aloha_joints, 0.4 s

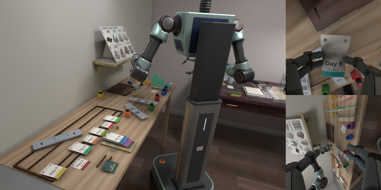R joints -30 13 139 61 -72 130, 331 -74 251, 35 79 -50, -30 -41 -86, 67, tips 0 -43 142, 12 41 143, -12 41 143. L joints -15 29 117 28 -100 124, 339 337 92, -1 1 -100, 36 -93 -1, 48, tips 0 34 132, 12 -31 130, -12 -31 130. Torso joints 833. Base. Camera -1034 655 615, 89 -25 -39, -24 -97 5
[-0.259, 0.502, 2.043, 0.486, -1.737, 2.165, 0.38, 0.000, 0.034, 0.132, 0.012, -0.031, 0.130, -0.012, -0.031, 0.130, -0.519, 0.221, 2.429, 1.056, -1.263, 2.274, 0.53, 0.000, -0.043, 0.142, 0.012, 0.041, 0.143, -0.012, 0.041, 0.143, 0.833, 0.000, 0.000, 0.000]

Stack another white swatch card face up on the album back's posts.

[-0.261, 0.504, 2.045, 0.488, -1.734, 2.167, 0.36, 0.000, 0.033, 0.133, 0.012, -0.031, 0.131, -0.012, -0.031, 0.131, -0.520, 0.219, 2.430, 1.055, -1.263, 2.274, 0.53, 0.000, -0.043, 0.141, 0.012, 0.041, 0.143, -0.012, 0.041, 0.143, 0.833, -0.099, 0.049, 0.175]
